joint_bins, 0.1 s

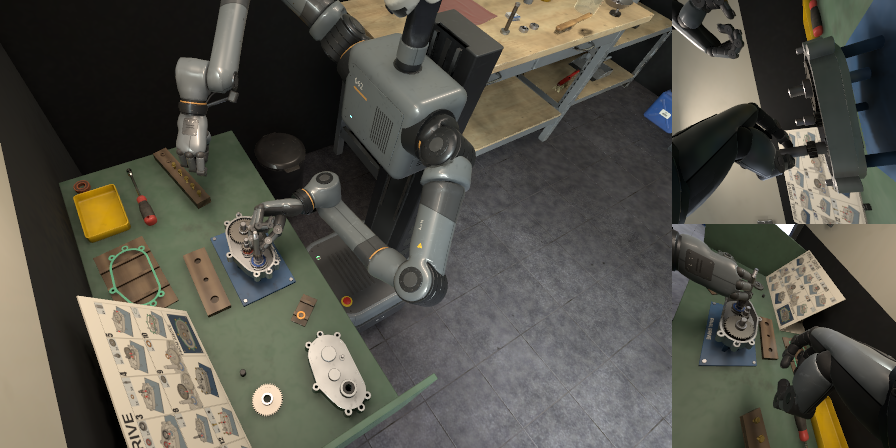R joints 122 79 -125 124 110 -26 -2, 535 -135 1014, 1 0 -100, 58 81 0, 7, tips 17 30 108, 25 63 109, 6 44 75, -13 40 66. L joints 45 52 -87 127 -39 -95 39, 502 112 971, 72 62 -31, -69 66 -30, 0, tips 16 -35 123, 25 -58 125, 6 -45 64, -14 -43 57. Torso joints 641. Base. Camera 683 600 1807, -37 -44 -82, -85 52 10

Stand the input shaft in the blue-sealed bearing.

128 128 128 128 128 128 128 18 128 128 128 128 128 128 128 128 128 128 128 128 128 128 128 127 128 128 129 0 128 128 128 128 128 128 128 128 128 128 128 128 128 128 128 128
